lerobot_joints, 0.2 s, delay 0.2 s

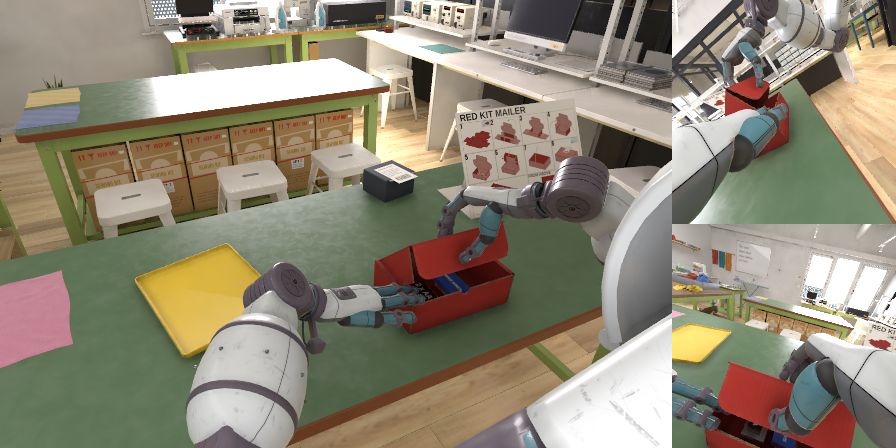R joints 34 29 -24 134 13 -77 52, 609 -94 167, 23 33 -92, 97 -10 21, 53, tips 22 21 153, 30 91 155, 6 98 154. L joints 45 44 -36 103 92 -62 -61, 584 122 24, 1 -29 -96, -7 96 -29, 36, tips 73 -128 91, 38 -179 117, 6 -189 126. Torso joints 466. Base. Camera 54 486 685, 75 -41 -53, -48 -88 -1
{"right_j1.pos": 33.6, "right_j2.pos": 29.3, "right_j3.pos": -24.0, "right_j4.pos": 133.7, "right_j5.pos": 12.7, "right_j6.pos": -77.0, "right_j7.pos": 51.7, "right_grip.pos": 44, "right_thumb_x.pos": 22.4, "right_thumb_y.pos": 21.4, "right_thumb_z.pos": 153.0, "right_index_x.pos": 29.7, "right_index_y.pos": 91.3, "right_index_z.pos": 154.6, "right_middle_x.pos": 6.4, "right_middle_y.pos": 97.7, "right_middle_z.pos": 154.3, "left_j1.pos": 44.7, "left_j2.pos": 43.7, "left_j3.pos": -35.6, "left_j4.pos": 103.1, "left_j5.pos": 92.3, "left_j6.pos": -62.4, "left_j7.pos": -61.5, "left_grip.pos": 30, "left_thumb_x.pos": 72.5, "left_thumb_y.pos": -127.8, "left_thumb_z.pos": 91.4, "left_index_x.pos": 37.6, "left_index_y.pos": -178.8, "left_index_z.pos": 117.4, "left_middle_x.pos": 6.5, "left_middle_y.pos": -188.8, "left_middle_z.pos": 126.4, "t1.pos": 466.1, "forward.pos": 0.0, "left.pos": 0.0, "turn_left.pos": 0.0}

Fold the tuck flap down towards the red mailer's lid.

{"right_j1.pos": 32.3, "right_j2.pos": 29.4, "right_j3.pos": -24.3, "right_j4.pos": 133.6, "right_j5.pos": 10.3, "right_j6.pos": -74.1, "right_j7.pos": 51.4, "right_grip.pos": 39, "right_thumb_x.pos": 21.2, "right_thumb_y.pos": 25.6, "right_thumb_z.pos": 152.6, "right_index_x.pos": 29.6, "right_index_y.pos": 90.4, "right_index_z.pos": 154.5, "right_middle_x.pos": 5.9, "right_middle_y.pos": 94.8, "right_middle_z.pos": 154.2, "left_j1.pos": 45.6, "left_j2.pos": 43.8, "left_j3.pos": -36.9, "left_j4.pos": 103.1, "left_j5.pos": 89.9, "left_j6.pos": -63.1, "left_j7.pos": -59.9, "left_grip.pos": 17, "left_thumb_x.pos": 72.2, "left_thumb_y.pos": -128.0, "left_thumb_z.pos": 91.3, "left_index_x.pos": 39.6, "left_index_y.pos": -166.6, "left_index_z.pos": 130.4, "left_middle_x.pos": 5.3, "left_middle_y.pos": -185.3, "left_middle_z.pos": 130.2, "t1.pos": 465.5, "forward.pos": 0.1, "left.pos": 0.0, "turn_left.pos": 0.0}
